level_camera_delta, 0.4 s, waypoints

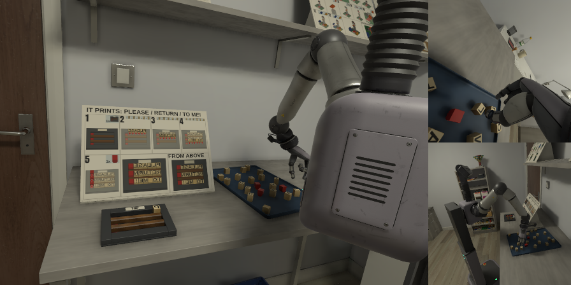R 337 301 872, 1 99 -17, 100 0 7, 16, tips 12 20 105, 13 60 106, 5 37 62, -8 34 55. Base. Camera 379, 2 23 97, 99 -10 0

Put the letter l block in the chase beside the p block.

R500538492500500500501t500499500i500501500m500500500r500500500 B500500500
